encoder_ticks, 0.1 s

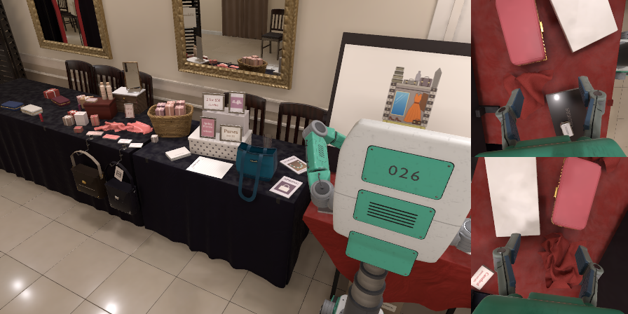R joints 105 31 65 86 -62 -65 123, 567 -165 163, -5 27 -96, 98 21 1, 90. L joints 118 27 52 103 116 47 -18, 508 116 164, 6 -27 -96, -98 -21 0, 90. Torso joints 291. Base. Camera -1267 51 1345, 75 40 -52, 46 -89 -1
3245,2403,2789,3022,1347,1310,3443,90,3386,2354,2640,3223,3371,2580,1841,90,291,0,0,2048

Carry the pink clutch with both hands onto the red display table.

done
